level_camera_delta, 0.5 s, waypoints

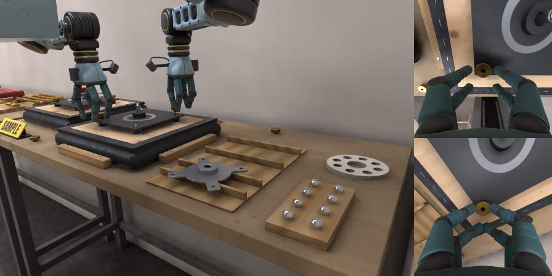R -76 160 835, 1 100 0, -39 0 92, 19, tips 19 -17 130, 19 18 131, -19 6 127, -19 -6 127. L -308 166 785, 0 100 0, 80 0 -60, 36, tips 18 26 131, 19 -26 131, -19 -26 131, -19 26 131. Base. Camera 255, -1 30 95, 100 3 0

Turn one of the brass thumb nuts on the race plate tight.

R500507499500500500485t500509497i500484494m500497498r500503498 L500500500i500500500m500500500r500500499 B500500500
